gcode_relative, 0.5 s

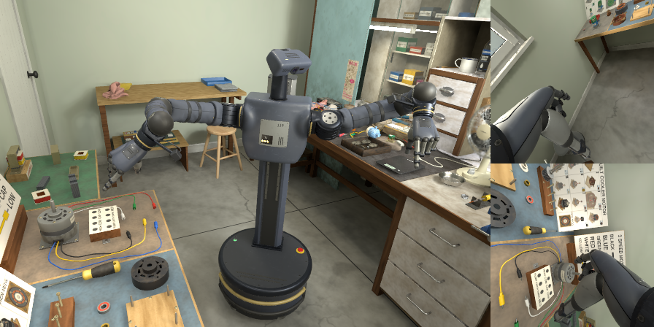R 645 -408 229, -28 -46 -84, 91 -40 -8, 72, tips 15 -12 123, 15 105 124, 6 44 75, -10 40 66, -22 39 60. L 369 486 297, 0 0 -100, -100 0 0, 72, tips 15 12 123, 15 -105 124, 6 -44 75, -10 -40 66, -21 -39 59. Base. Camera 1433 116 722, -89 -16 -43, -20 98 4

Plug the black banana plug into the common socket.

T1 G91 G1 X-2.6 Y-3.8 Z0.1 A-1.4 B-0.7 C-5.6 S71.9
T2 G91 G1 X0.0 Y0.0 Z0.0 A0.0 B0.0 C0.0 S71.8
